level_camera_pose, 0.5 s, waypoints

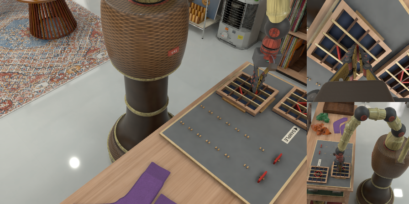R 429 786 865, 0 100 1, 100 0 -2, 5. Base. Camera 843, 0 71 70, 100 0 0
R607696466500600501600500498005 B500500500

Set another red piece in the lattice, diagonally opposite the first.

R607698466500600501600500498000
